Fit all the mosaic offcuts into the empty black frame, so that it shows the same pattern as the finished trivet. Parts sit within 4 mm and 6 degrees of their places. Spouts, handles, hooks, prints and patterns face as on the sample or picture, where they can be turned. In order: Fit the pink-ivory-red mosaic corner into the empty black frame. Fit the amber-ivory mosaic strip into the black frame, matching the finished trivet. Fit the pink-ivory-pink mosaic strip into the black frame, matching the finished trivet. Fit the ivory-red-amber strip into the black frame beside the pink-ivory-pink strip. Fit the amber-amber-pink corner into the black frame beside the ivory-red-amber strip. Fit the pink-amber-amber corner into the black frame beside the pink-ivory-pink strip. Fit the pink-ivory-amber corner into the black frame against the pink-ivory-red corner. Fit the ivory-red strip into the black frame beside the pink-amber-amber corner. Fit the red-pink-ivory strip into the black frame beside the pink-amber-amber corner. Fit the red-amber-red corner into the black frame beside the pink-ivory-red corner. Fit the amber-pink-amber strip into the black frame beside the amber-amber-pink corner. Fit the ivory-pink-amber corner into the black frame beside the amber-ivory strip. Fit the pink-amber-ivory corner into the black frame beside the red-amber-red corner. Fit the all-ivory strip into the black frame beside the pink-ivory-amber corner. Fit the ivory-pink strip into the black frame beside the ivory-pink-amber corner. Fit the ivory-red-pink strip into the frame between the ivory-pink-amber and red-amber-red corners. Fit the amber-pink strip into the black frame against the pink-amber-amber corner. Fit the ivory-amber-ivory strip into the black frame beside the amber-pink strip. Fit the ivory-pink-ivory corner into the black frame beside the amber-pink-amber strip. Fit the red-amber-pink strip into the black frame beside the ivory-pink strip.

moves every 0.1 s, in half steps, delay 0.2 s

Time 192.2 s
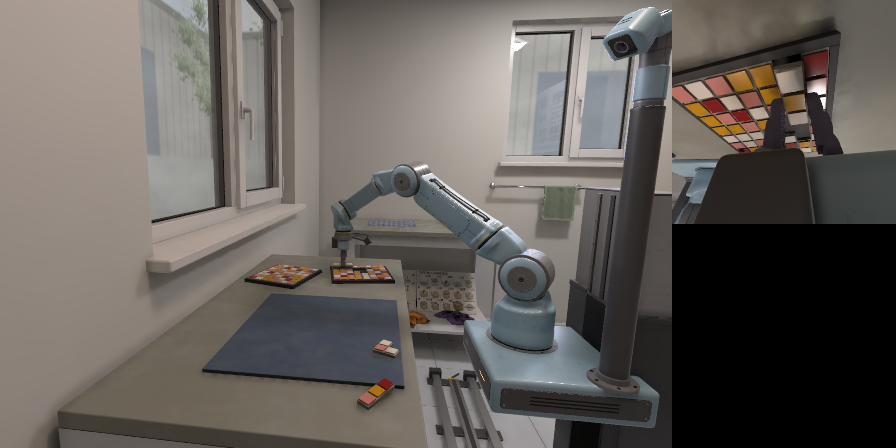C507 R503589588500600500497500600023e553506531

R500508500
R500508500
R500508500
hold
R497500499
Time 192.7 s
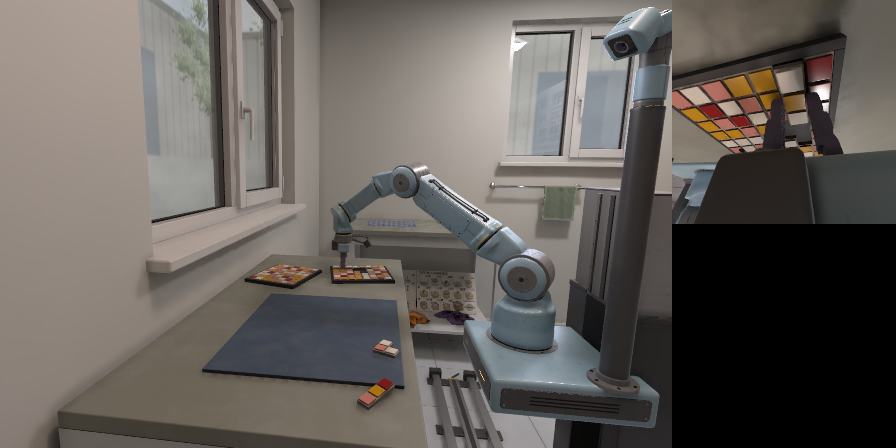C507 R503591588500600500497500600023e552507532

R497500499
hold
hold
R500500500502500499510
R500500500502500499505
R499500498500500500500
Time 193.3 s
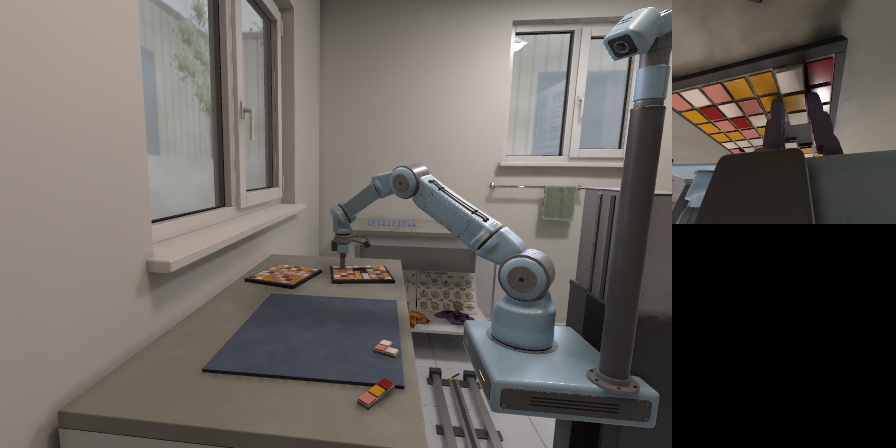C507 R503592588500600500497500600023e552508532

hold
hold
R500498500
R500496500
R500492500
R501484497500500500529
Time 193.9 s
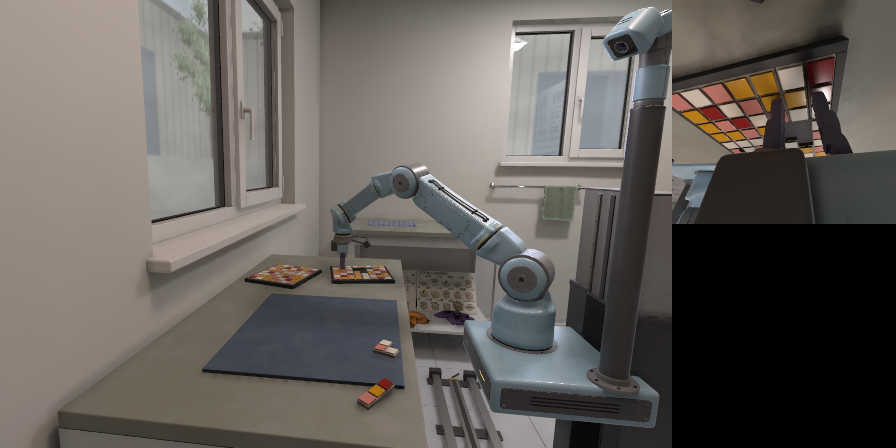C507 R503592588500600500497500600028e552507531

R500470493
R503464479500496500500
R508468457500492500500
R511476429500488500500
R513486406500484500500e514444438
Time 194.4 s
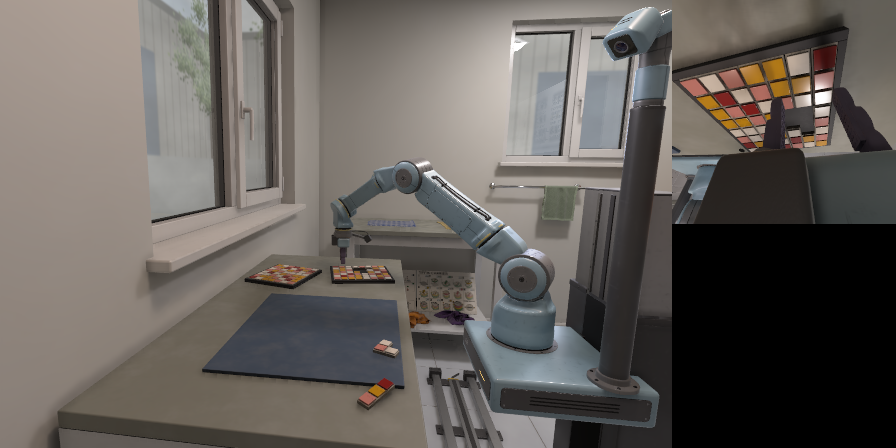C507 R503585584500600500496500600055e553504529

R514496390500480500500
R517500379499478498500
R517500379499478498500
R517500379500478500500
R517500376500478500500
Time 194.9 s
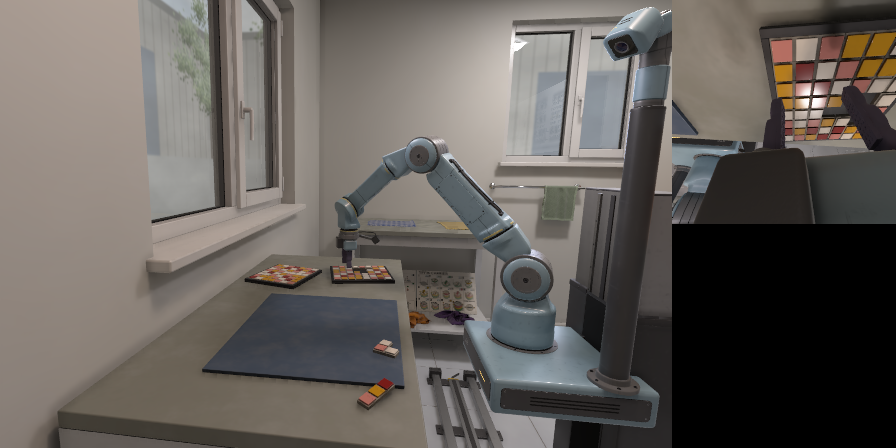C507 R507583557500600500479500598057e559489513

R517498379500480500500
R517500376499478498500
R517500376499478498500
R516500378500480500500
R517500379498480501500
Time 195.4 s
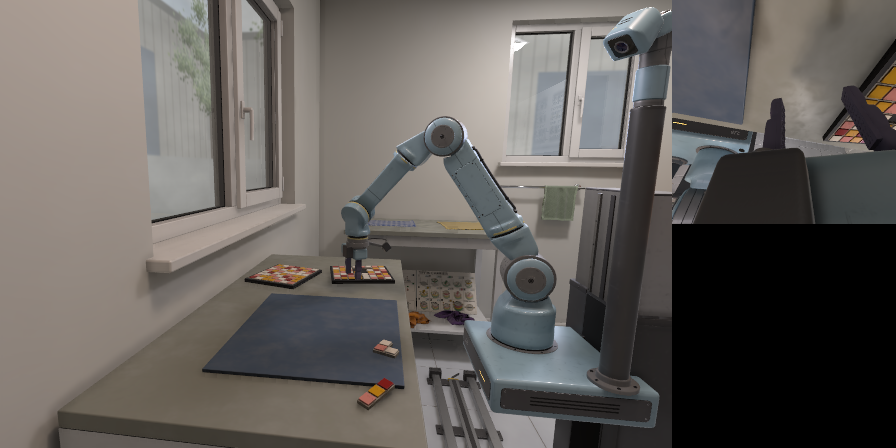C507 R513583523500600500459500591057e566478497

R516500375498478501500
R517500379500478500500
R517500379499478498500
R517500379499480498500
R515500380500480500500
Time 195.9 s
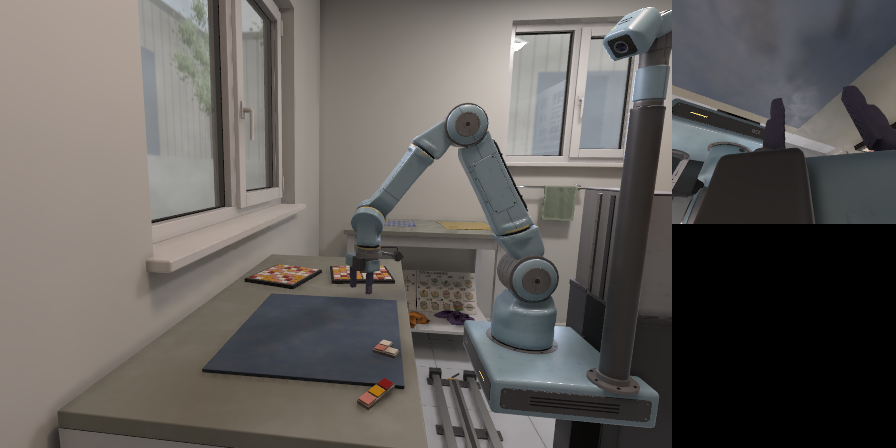C507 R517583489500600500442500581057e573473483

R517500379500478500500
R517500379500478500500
R516500378498478501500
R516500378498480501500
R515500385499480498500e499506451
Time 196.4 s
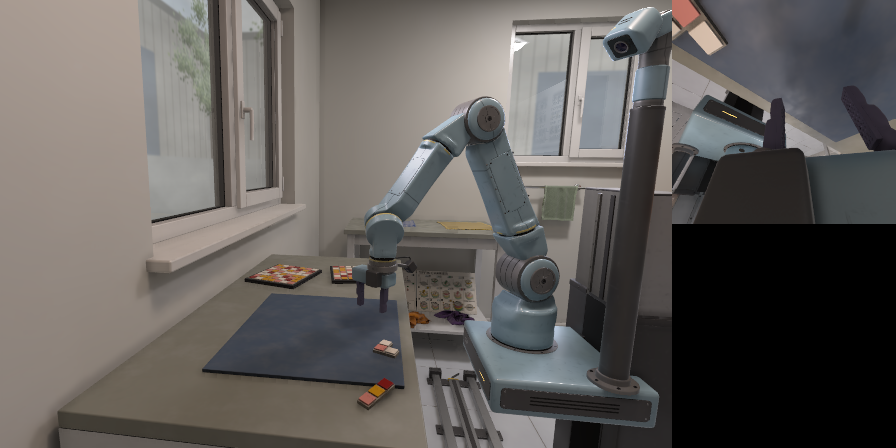C507 R522583456500600500427500568057e576472471

R514502400499482498500
R511504421500486500500
R507512448500492500500
R503522472498496501500
R500524488498498501500
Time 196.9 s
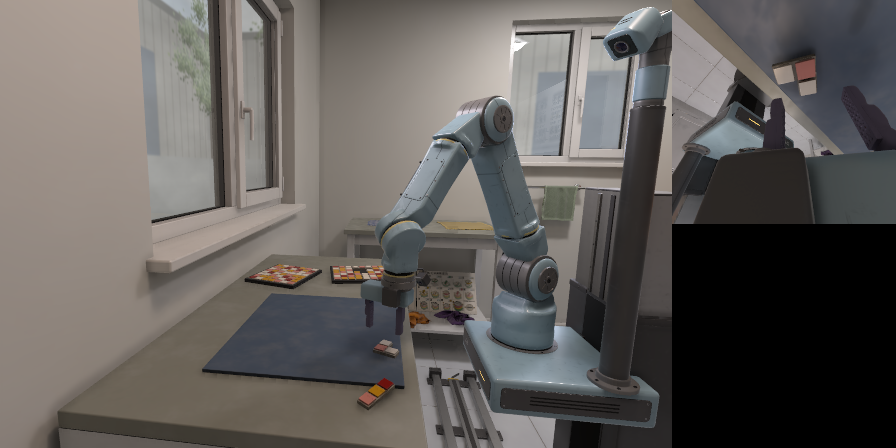C507 R527584429500600500417500555057e576473459

R501518497
R500510500
R500504500500500500500
hold
hold
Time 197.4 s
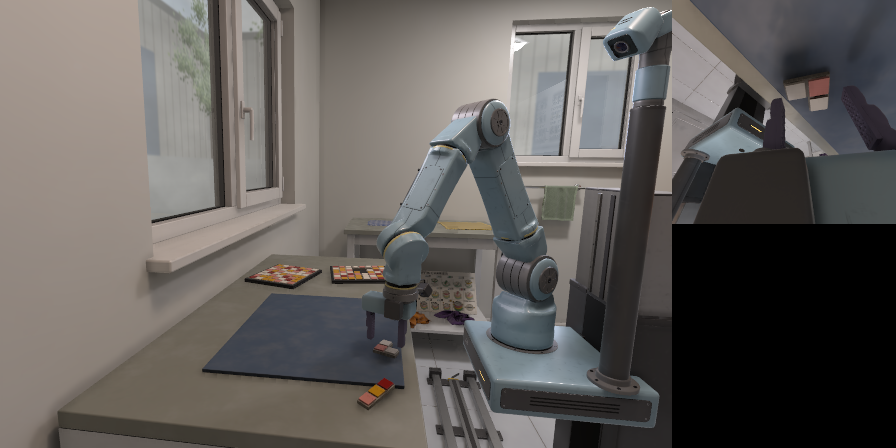C507 R527588427500600499416500554057e573476456

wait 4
R500504500
R500508500
R501512502
R501514502
R500514500
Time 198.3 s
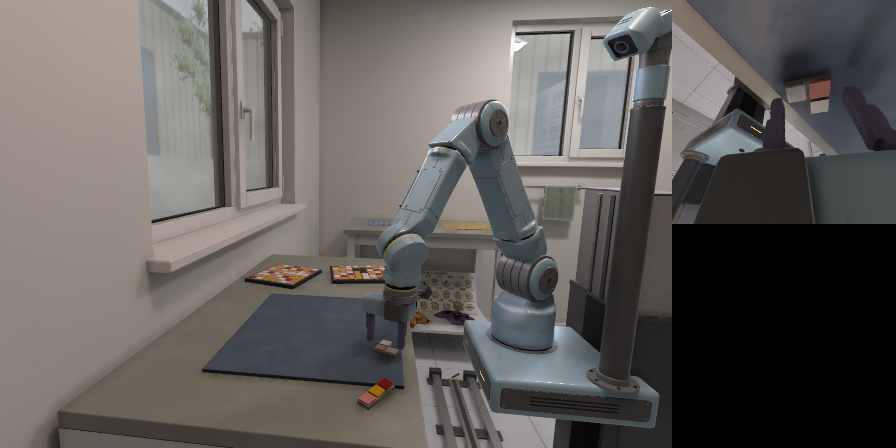C507 R527589427500600500416500554057e572476456

R500510500
R500506500
R500504500500500500487
hold
hold
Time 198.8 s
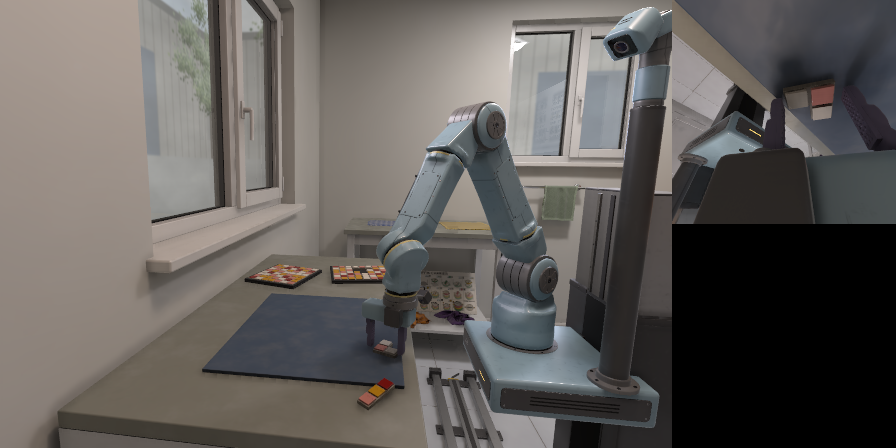C507 R527592427500600500416500554057e570477455

hold
hold
R500496500500500500494
R500490500
R501476504500502500500
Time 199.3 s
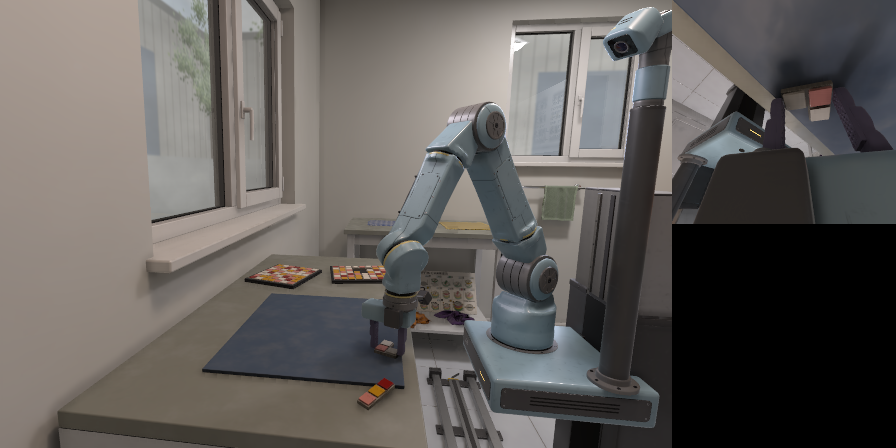C507 R527592427500600500416500554049e570477455

R499466513500506500500
R497462533500514500500
R496468555500524500500
R494478583500536500500
R494490600500546500500
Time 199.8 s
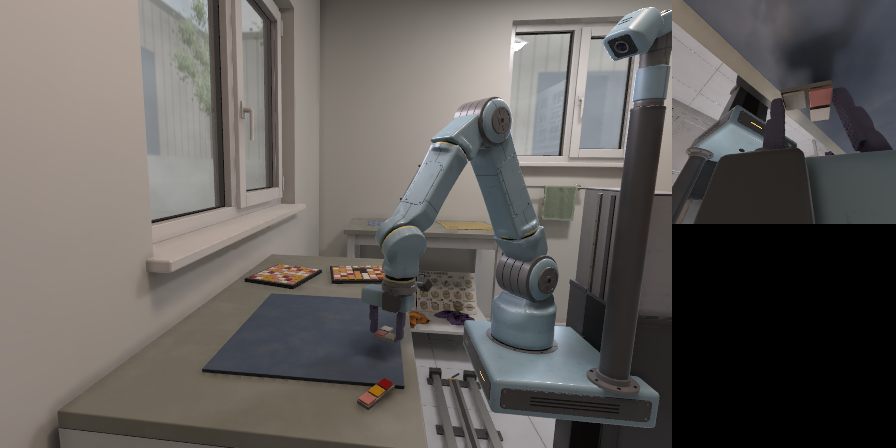C507 R526585432500600499420500561048e574474458

R491498614500554500500
R491500618500554500500
R491500621502556499500
R491500621502556499500
R491500621500556500500
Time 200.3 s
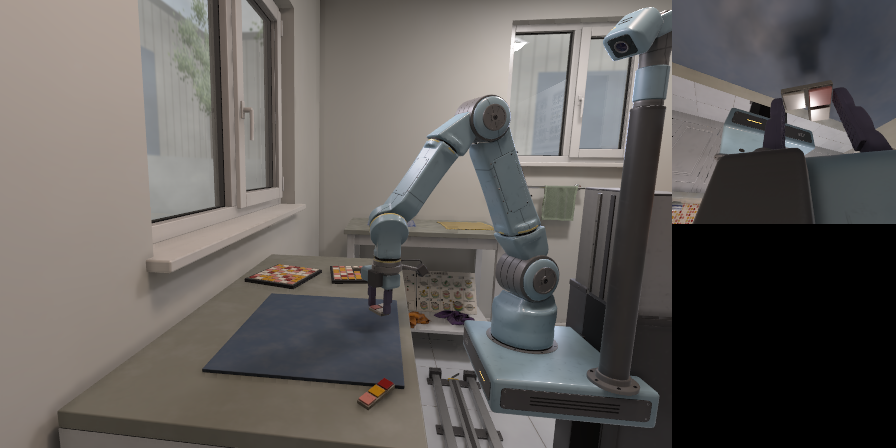C507 R524583461500600499456501590048e578471469

R491500618500556500500
R491500618500554500500
R491500621500556500500
R491500621502556499500
R489500619502556499500
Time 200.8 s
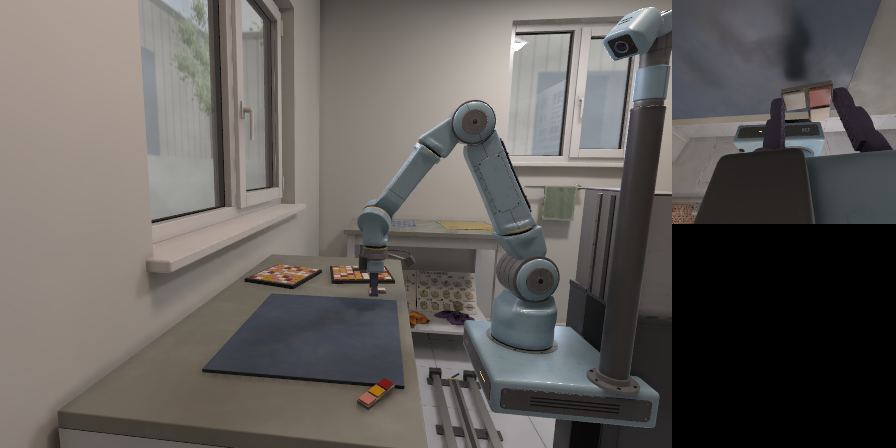C507 R521583494500600499507501600048e576472479

R489500622500556500500
R491500621500554500500
R491500618500554500500e462528537
R491500618500556500500e460532538
R489500622503556501500e460536548
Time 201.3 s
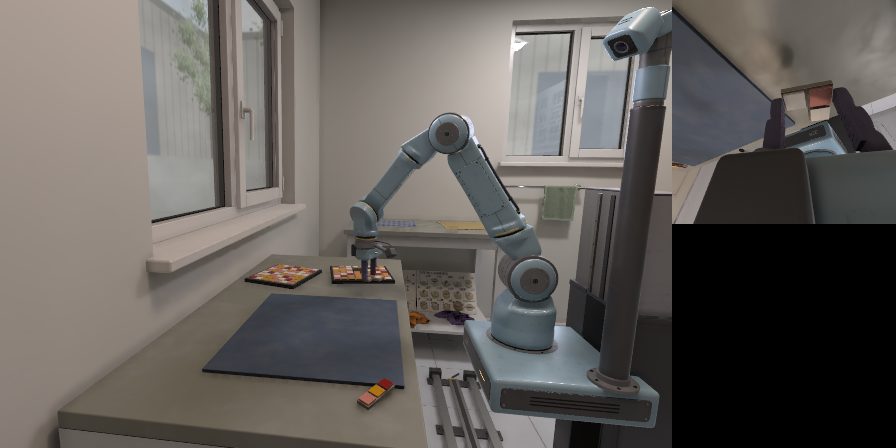C507 R518583527500600499556501583048e568476490

R491502621503554501500e460538552
R491502618500556500500
R491500621500556500500
R490500616500554500500
R493500610501550502500
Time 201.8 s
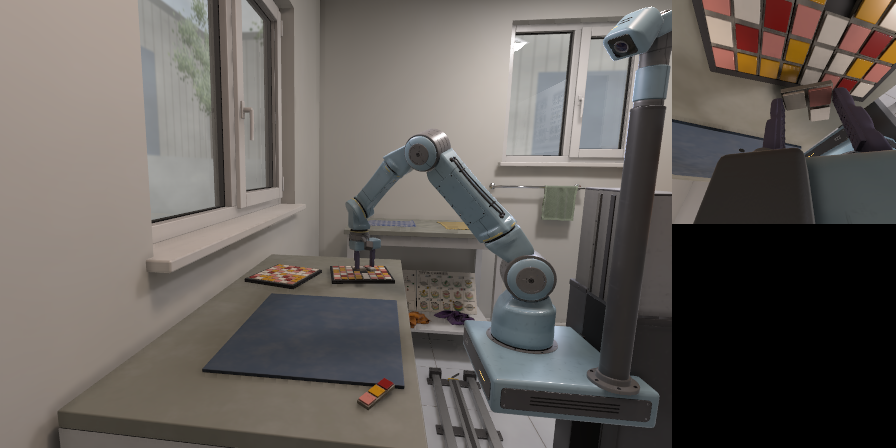C507 R515583560499600499591501542048e557487503

R494504593501542502500
R495508565500530500500
R496520538502518499500
R498528518503508501500
R499524506
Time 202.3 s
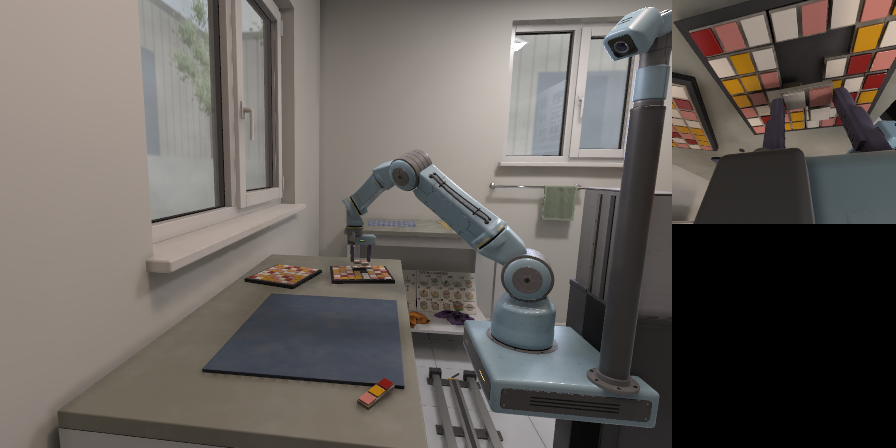C507 R513584584499600500600501506048e549500518

R501516502500502500500
hold
hold
hold
R499500498
hold
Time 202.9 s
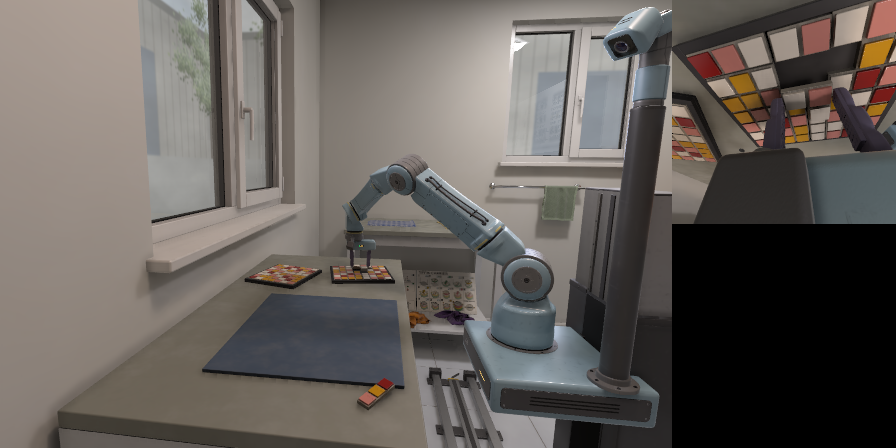C507 R513589586499600500600501503048e547503520

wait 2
R500502500500498500500
R500504500
R499506498
R499506498502500499500
R499508498
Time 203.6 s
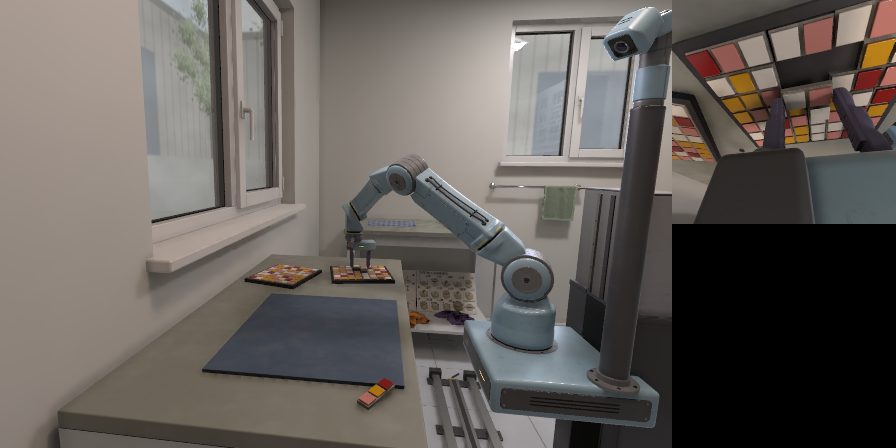C507 R512589585499600500600501504048e547503520

R500508500
R500508500
R500508500
R499506498
R498502497
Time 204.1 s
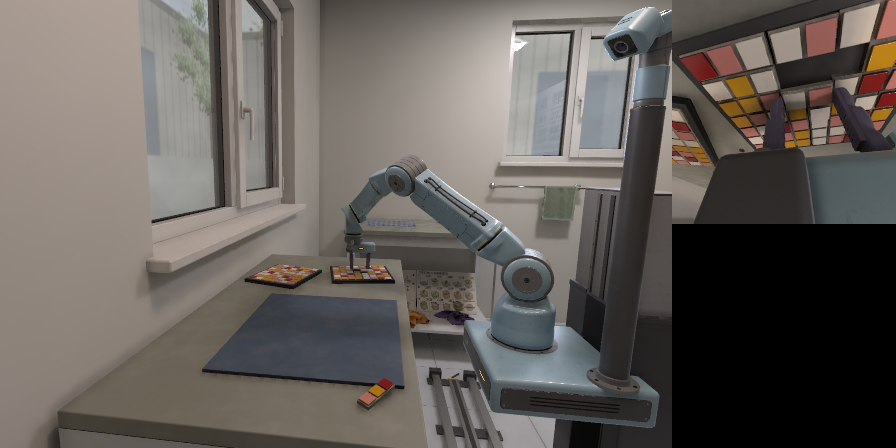C507 R512591585499600501600501504048e547504520

hold
R499500498
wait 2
R500500500500500500510
R500500500500500500504
hold
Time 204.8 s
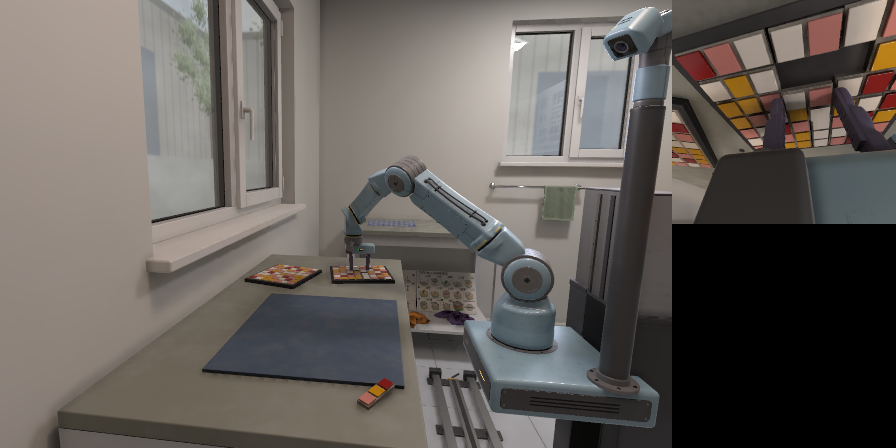C507 R512592585499600501600501504048e546504519

hold
hold
R499498498
R499496498
R500492500
R502484499500500500479
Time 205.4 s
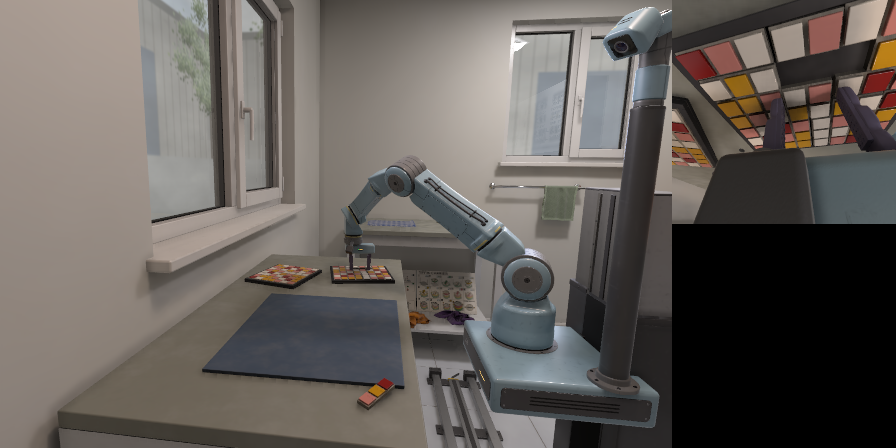C507 R512592584499600501600501504053e546504519

R501472494
R499464479500502500500
R498466456500506500500
R497476430501508502500
R498488406501512502500
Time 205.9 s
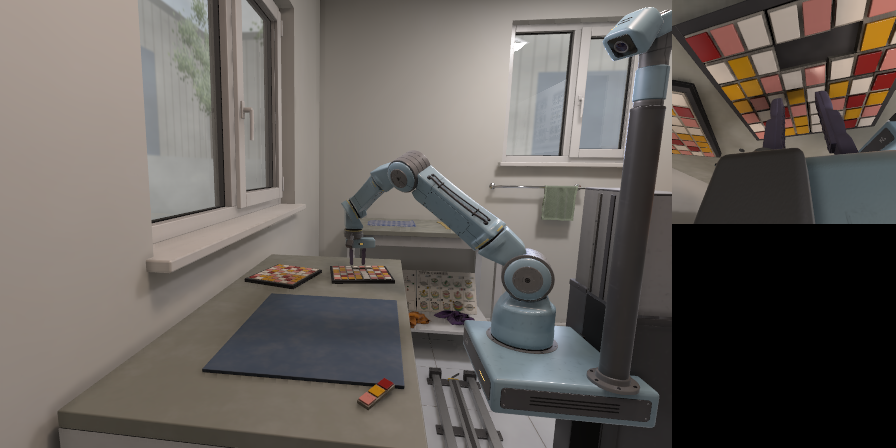C507 R512585581499600501600501503032e548501517

R499496388500514500500
R497498378502514499500
R496500376503516501500e513466406
R497500375501516502500e514472407
R498500380500514500500e518474414
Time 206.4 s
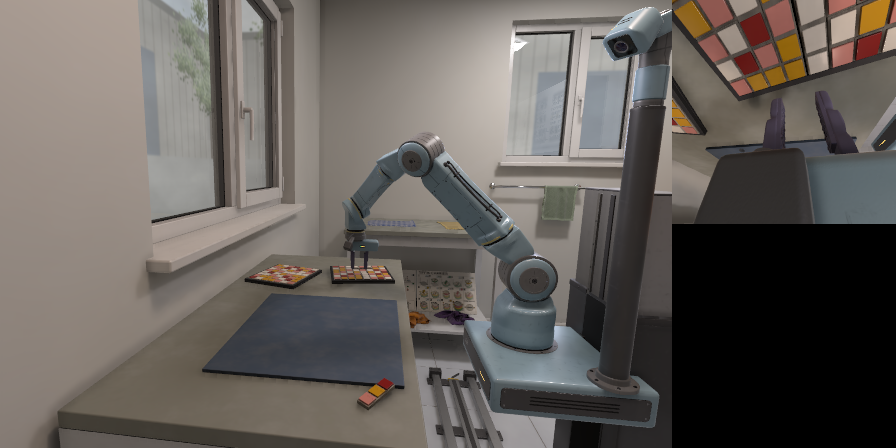C507 R511583553498600503600502491032e551490497

R498500380500514500500
R497500378502516499500
R498500380503516501500
R497500378501514502500
R497500378500516500500
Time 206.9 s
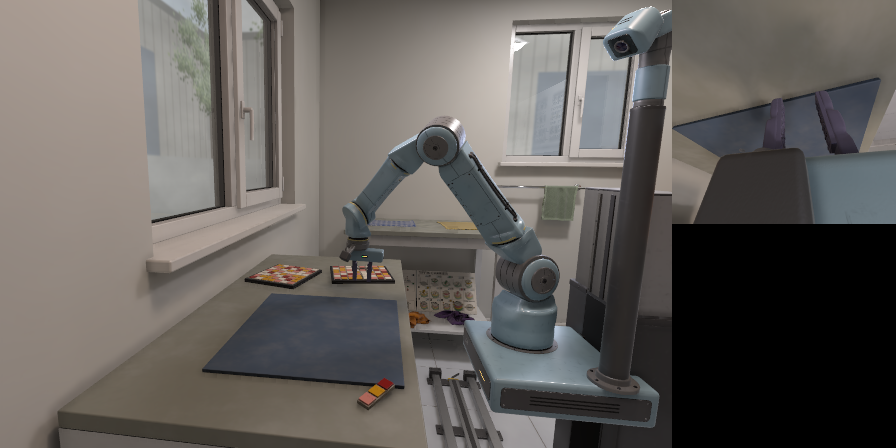C507 R511583520498600504597503476032e557483473

R497500378502516499500
R497500378502516499500
R498500380501514502500
R498502380501514502500
R497500378503516501500
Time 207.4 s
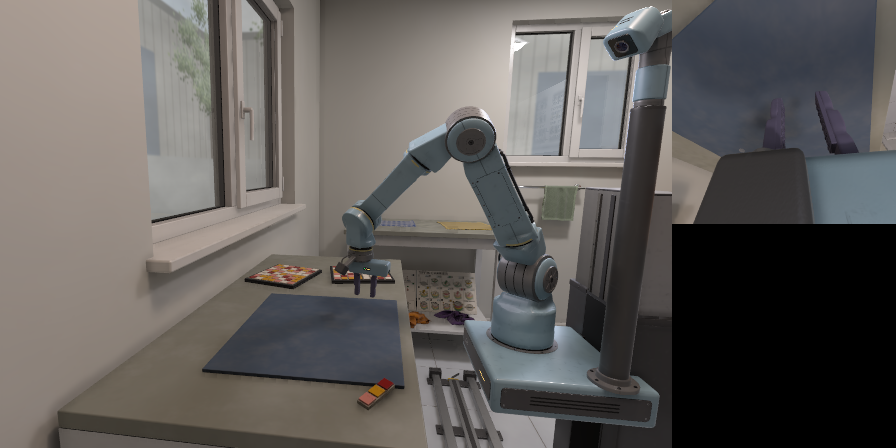C507 R511583486498600506592504462032e565481452

R495500379502516499500
R495500379500516500500
R496500381501516502500e533526426
R497500378501514502500
R497502378503514501500
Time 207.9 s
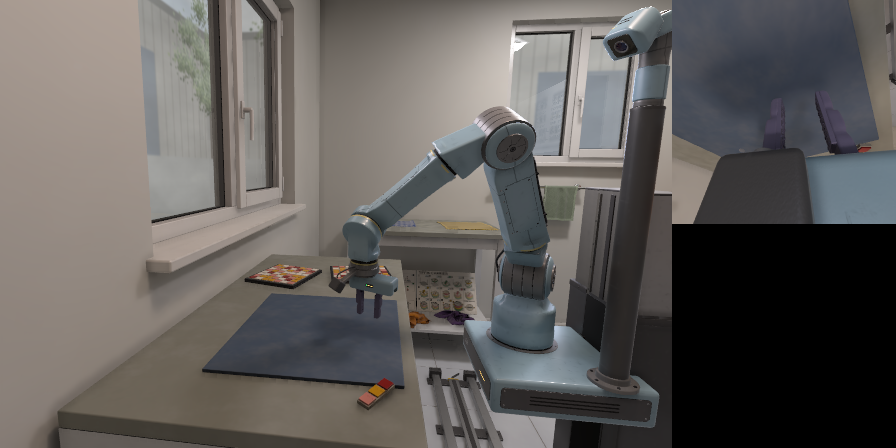C507 R510583453499600507586505449032e574484433

R497500378503516501500
R497500378500516500500
R496500381500514500500
R496502388503514501500
R497502397501512502500
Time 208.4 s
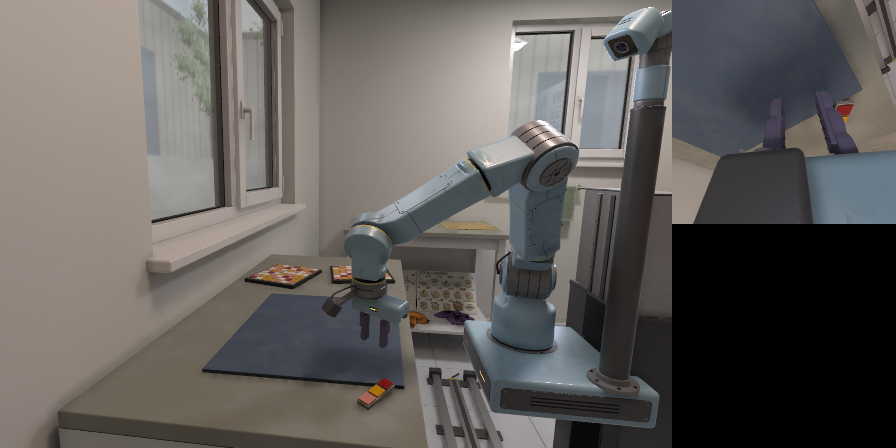C507 R510583419500600509577506437032e582493414

R496506421500510500500
R496514450500508500500
R499526472
R501528487
R499518498
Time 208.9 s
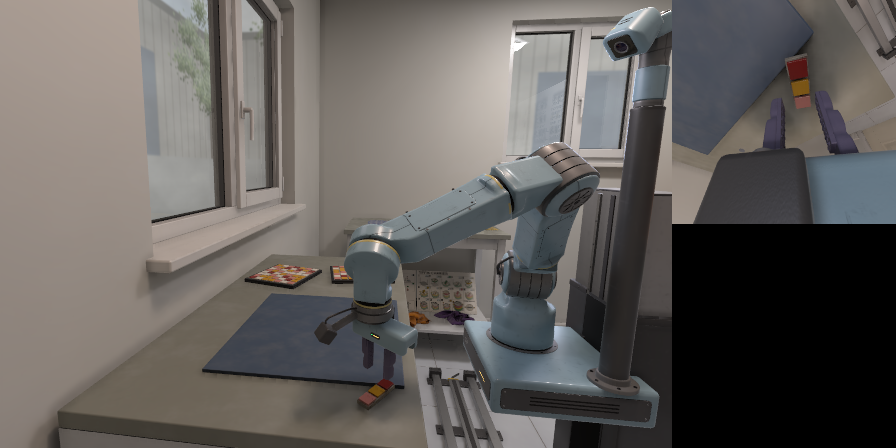C507 R510585398501599511571507430032e585503403

R499510503
hold
R500502500
hold
hold
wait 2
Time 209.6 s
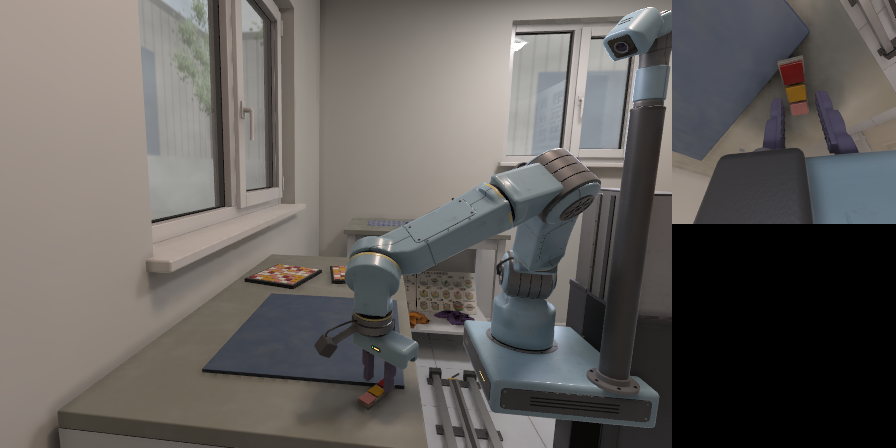C507 R510589397501599510571507430032e584506402

hold
R500502500
R500508500499500498500
R500514500
R498516501497500499500
R498514501
R499512503
R500510500
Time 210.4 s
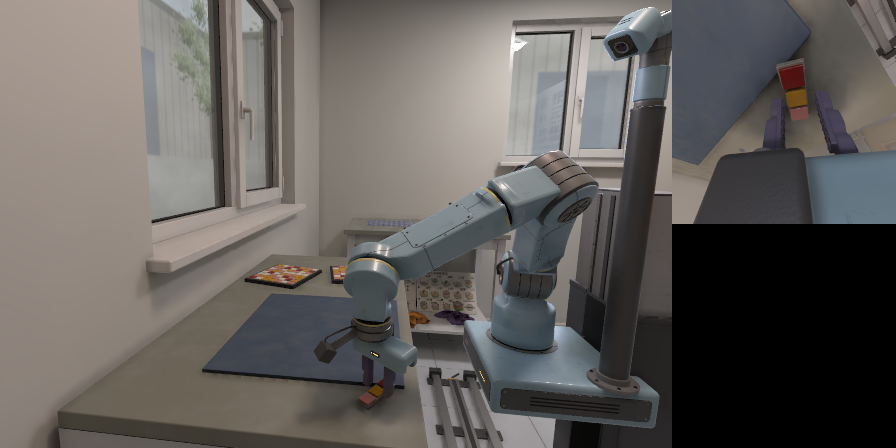C507 R510592397501600509571505430032e583507401

hold
R500502500
R500500500500500500487
R500500500
hold
hold
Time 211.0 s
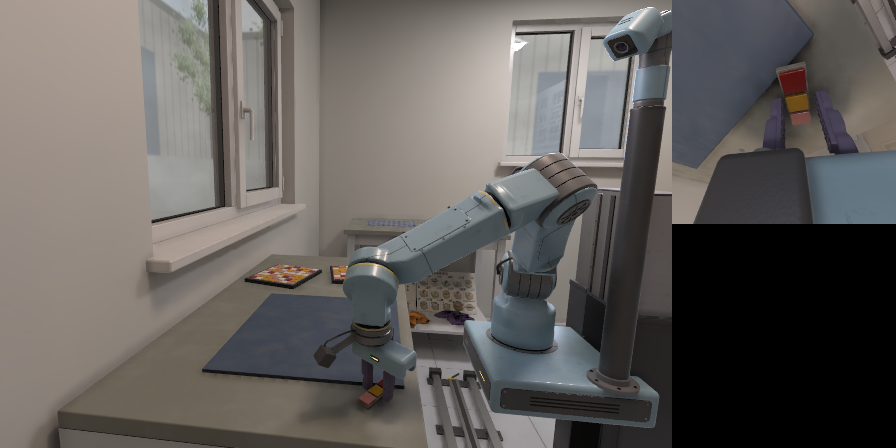C507 R510593397501600509571505430032e582508401

hold
hold
R500500500500500500494
hold
hold
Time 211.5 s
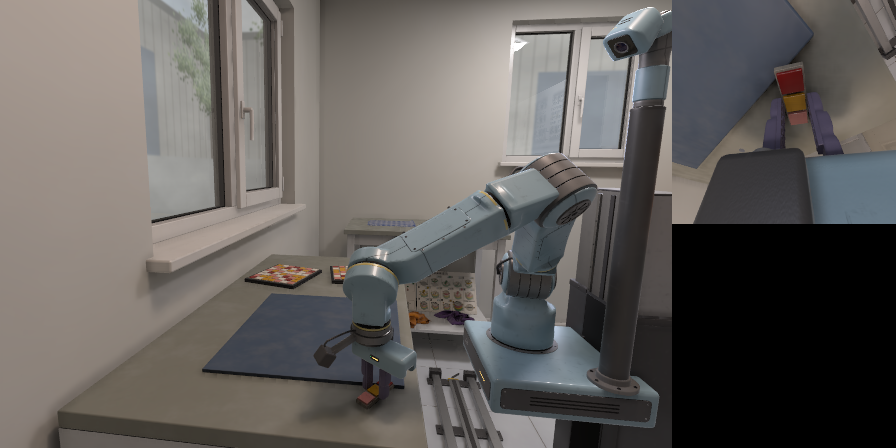C507 R510593397501600509571505430023e582508401

R500496500
R500490500
R501476504500498500500
R500464512500496500500
R504460531500490500500
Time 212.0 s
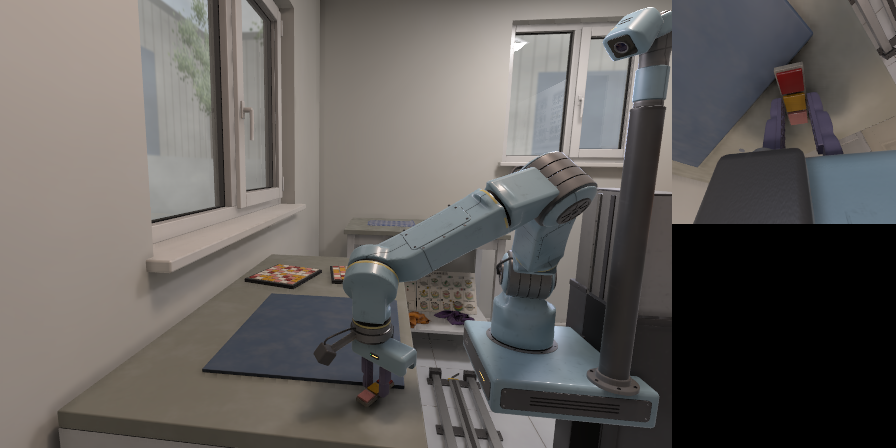C507 R510592397501600509571505430023e582507401

R505464552500482500500
R505474578499472498500
R507486598499464498500
R509496609497462499500
R509498613497460499500
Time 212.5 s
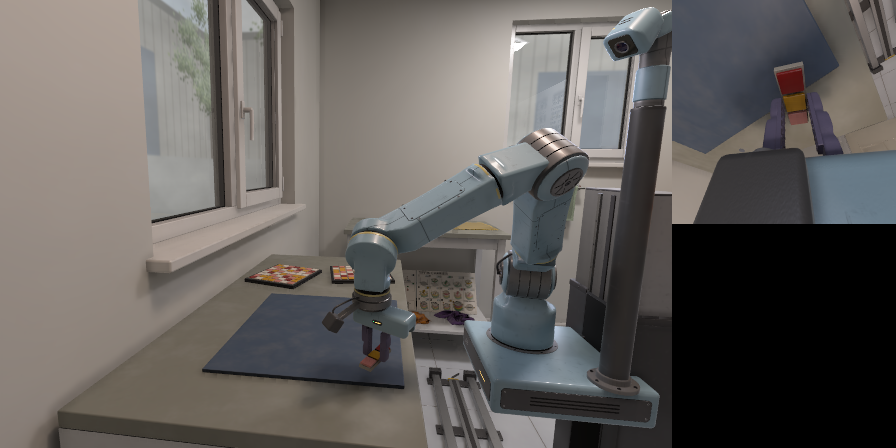C507 R511583412500600508582505443023e584497410

R508498619499458498500
R510500618499458498500
R510500618499458498500
R509500616499458498500
R509500613499458498500
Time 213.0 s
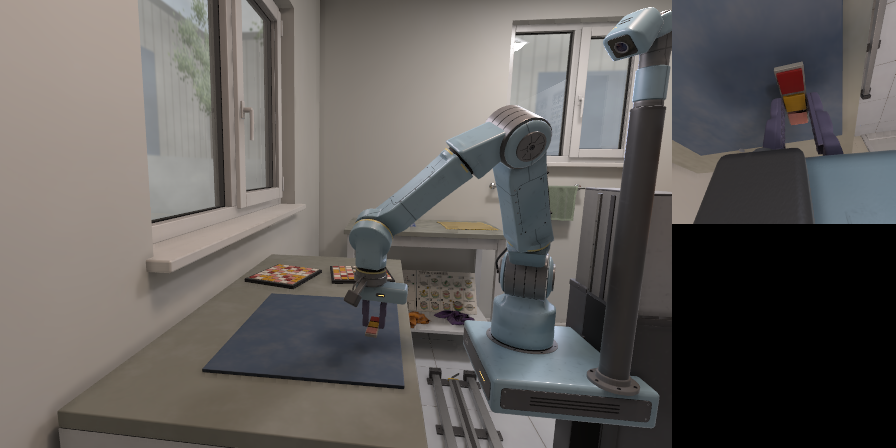C507 R513583443497600506598504479023e579484429

R509498613497458499500
R509498616497458499500
R509500616499458498500
R508500614500458500500e482492567
R508498614500458500500
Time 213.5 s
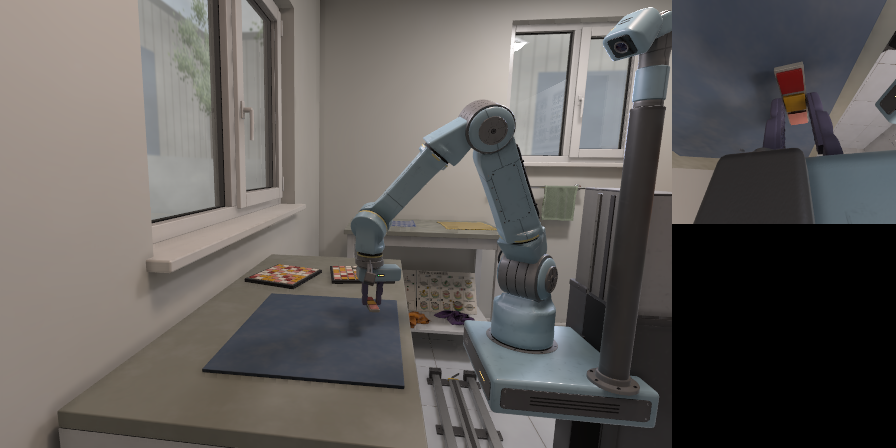C507 R515583475496600503598503518023e574476452

R509500613499458498500
R510500618499458498500
R509500616501458497500
R510500618501458497500
R508500614499460498500
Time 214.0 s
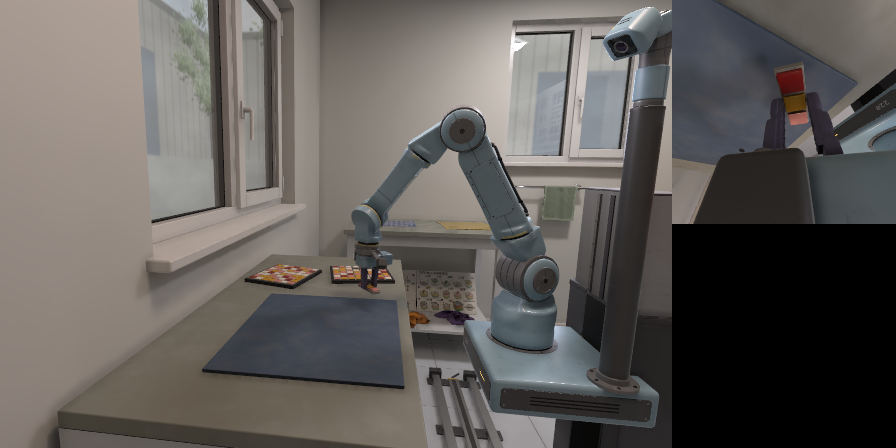C507 R517583507496600501584502555023e568475472

R508498619500458500500
R509500616500458500500
R508500614500458500500
R510500618502458499500
R511500615502458499500
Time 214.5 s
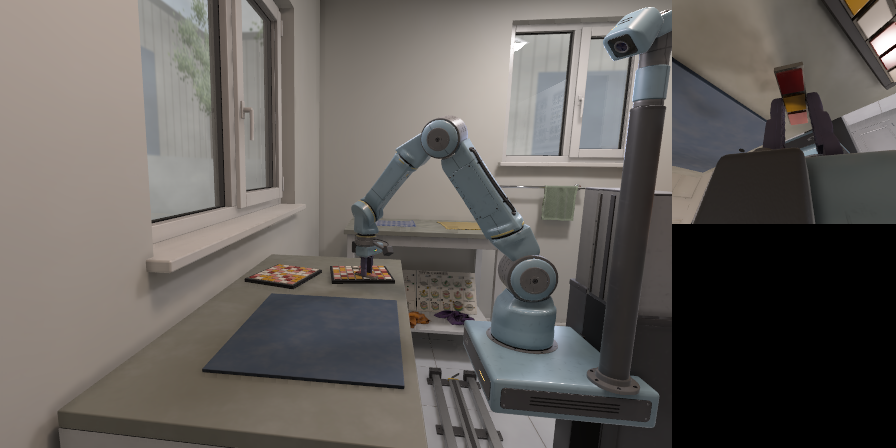C507 R519583539498600500556502583023e564479492

R510500618500458500500
R508500619499458498500
R508500614502460499500
R508500607502462499500e496540567
R507502588500468500500
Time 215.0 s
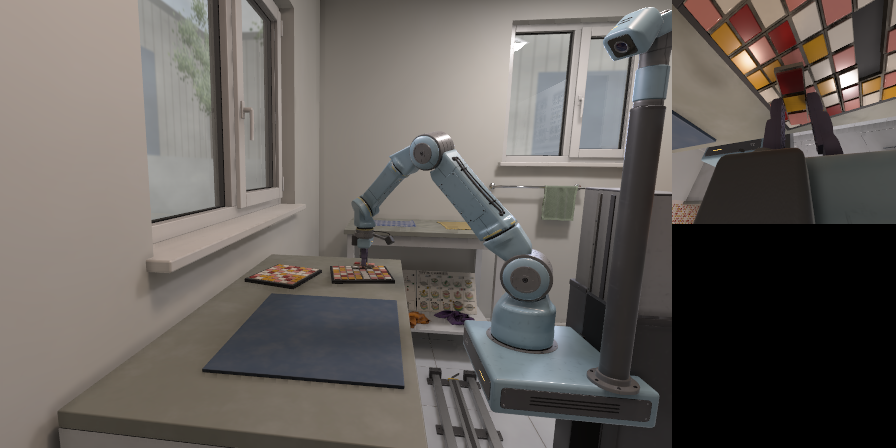C507 R521583570499600499520501598023e562486514

R503508563500476500500
R502518537503486501500
R502528518
R501524504500498500500
R500516500
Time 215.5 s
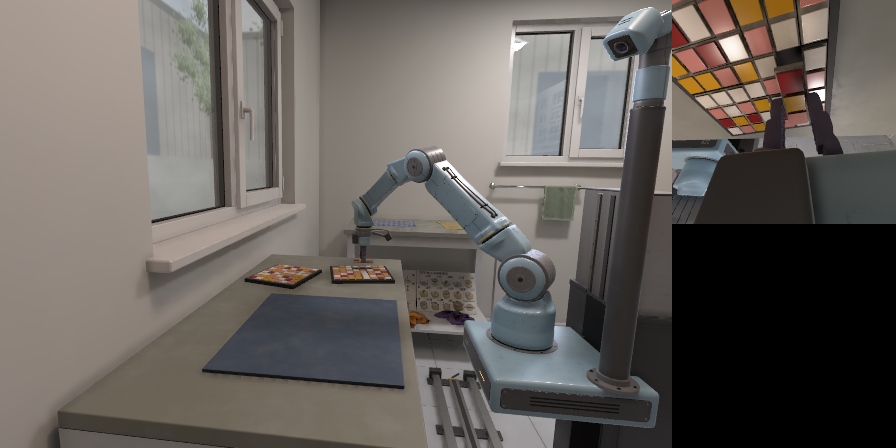C507 R522586589500600500497500600023e562495528

R500506500
hold
hold
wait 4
R500502500501500497500
R500504500
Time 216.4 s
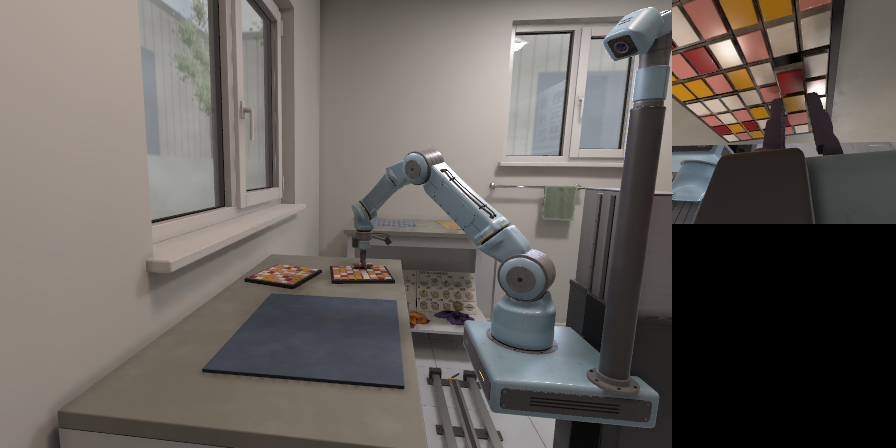C507 R522589589500600500497500600023e561497529

R497506499502500496500
R499508498502500496500
R499510498
R500510500
R500508500
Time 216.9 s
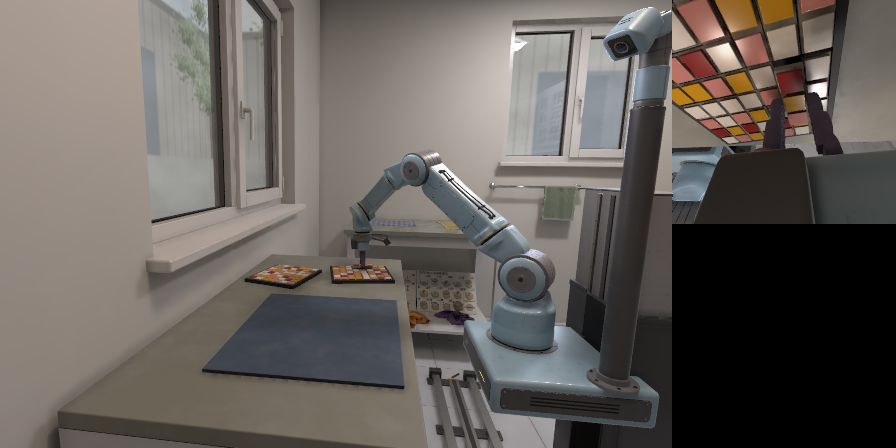C507 R522590589503600501497499600023e559498529

R500506500
R500504500
R499504498
R498502497
hold
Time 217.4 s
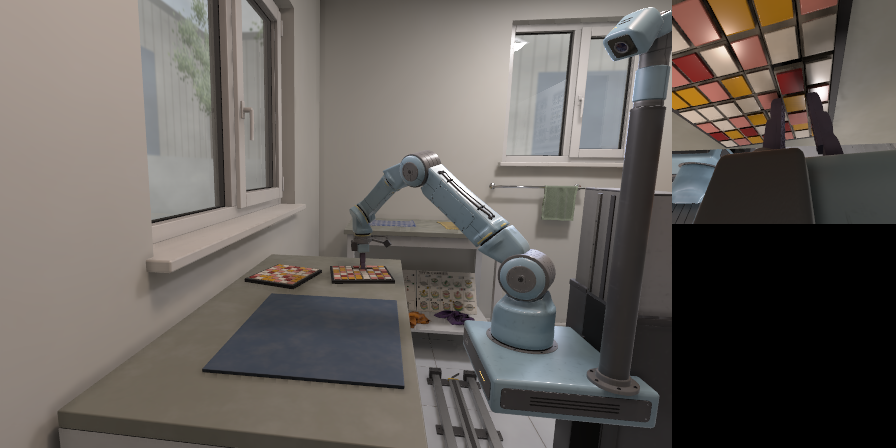C507 R522592589503600501497499600023e559499529

hold
hold
R500500500500500500510
R500500500500500500505
hold
hold
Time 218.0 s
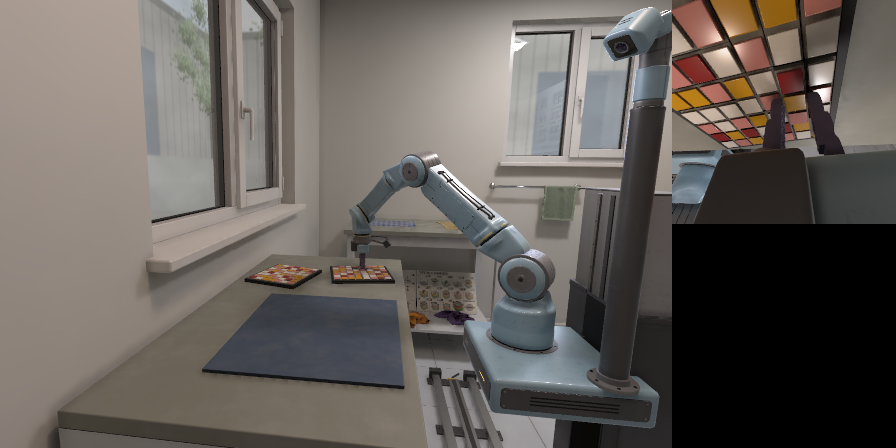C507 R522592589503600501497499600028e559499529

hold
hold
hold
hold
hold
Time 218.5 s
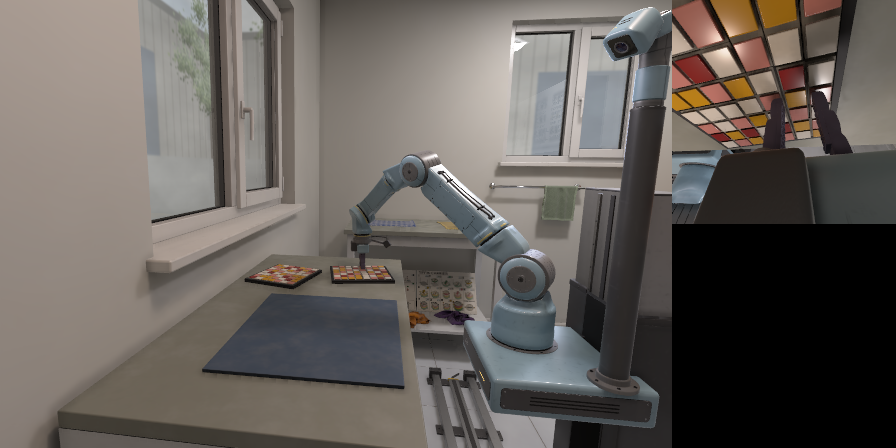C507 R522592589503600501497499600028e559499529

hold
R500498500
R500494500
R500486500500500500540
R500468500500500500540
R502446499500500500540
R510424493500500500534
R522414486
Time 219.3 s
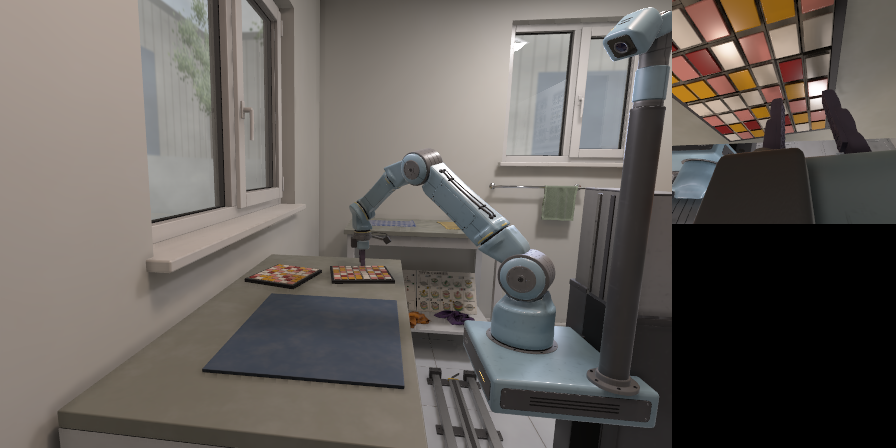C507 R522587589503600501497499600044e560497528

R540410477
R555408467498500501500
R565418460
R566432459499500503500
R558456464
